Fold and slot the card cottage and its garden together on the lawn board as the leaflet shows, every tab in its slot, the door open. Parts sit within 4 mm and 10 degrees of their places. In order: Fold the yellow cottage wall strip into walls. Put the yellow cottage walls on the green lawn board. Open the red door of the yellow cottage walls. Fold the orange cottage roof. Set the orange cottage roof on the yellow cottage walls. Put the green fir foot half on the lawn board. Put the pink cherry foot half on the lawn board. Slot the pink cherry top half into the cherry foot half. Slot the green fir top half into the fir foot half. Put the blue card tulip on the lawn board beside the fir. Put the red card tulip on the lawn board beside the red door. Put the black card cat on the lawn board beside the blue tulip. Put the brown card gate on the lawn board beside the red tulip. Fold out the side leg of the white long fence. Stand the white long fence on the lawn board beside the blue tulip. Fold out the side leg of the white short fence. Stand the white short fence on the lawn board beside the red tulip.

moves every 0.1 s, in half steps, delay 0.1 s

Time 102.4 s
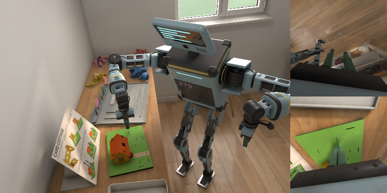C534 R449742517505598480598499517002e434664600 L609723448500600500440500420030e681671474

hold
R500484500
R500454500e502476504
R499432506500500500517e503466514
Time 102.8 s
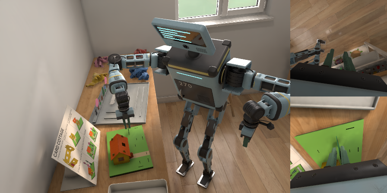C534 R449741517505598480598499517014e434663600 L609723448500600500440500420030e681671474

R495422520
R489434545500502500500
R480464577500504500500
R473486601500506500500
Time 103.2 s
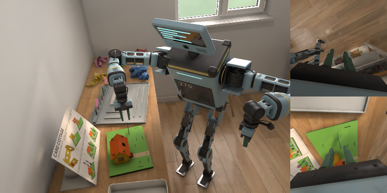C534 R447725524504598479599499516031e435658613 L609723448500600500440500420030e681671474

R469494610502506501500
R471496611502506501500
R471498611501506498500
R469498610500506500500
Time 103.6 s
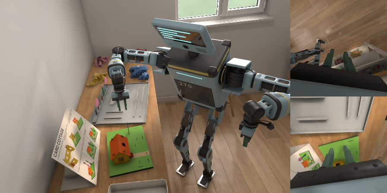C534 R441724545503598479599500512031e439664633 L609723448500600500440500420030e681671474

R469498610502504501500
R471496611502504501500
R471496611501506498500e567552577
R469498610501506498500
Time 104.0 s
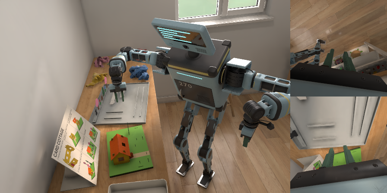C534 R435723570502598479600500509031e451674656 L609723448500600500440500420030e681671474

R469498610502506501500
R468498612502506501500e568540549
R468496612502506501500e567536544
R469496610502506501500e561528535
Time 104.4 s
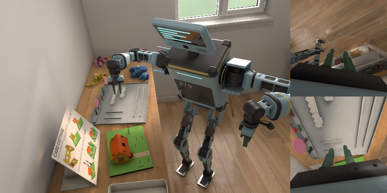C534 R429722594501598479600500504031e467684670 L609723448500600500440500420030e681671474

R471496611503506499500e553520528
R469496610501506498500e547498527
R468498612500506500500e542488524
R468498612502504501500e539474524
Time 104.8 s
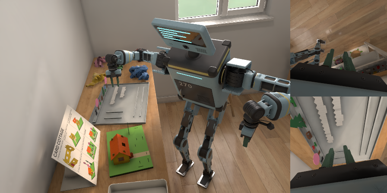C534 R421721621500598479600499499031e482687678 L609723448500600500440500420030e681671474

R469496610502504501500e532472520
R469496610502506501500e520480513
R469496610502506501500e508492505
R471498607500506500500e507484507
